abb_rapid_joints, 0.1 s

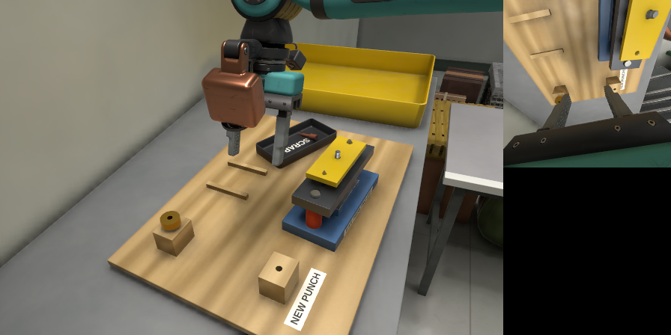R joints -8 12 83 18 84 -91, 768 174 168, -4 31 -95, -99 -13 0, 62. Camera 511 548 480, 46 -65 -60, -84 -54 -6
MoveAbsJ [-8.3,12.2,83.3,18.2,84.3,-90.8], vmax, fine, tool0;
g_MoveTo 61.9;

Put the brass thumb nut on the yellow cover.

MoveAbsJ [-14.1,18.4,75.1,9.6,85.7,-87.9], vmax, fine, tool0;
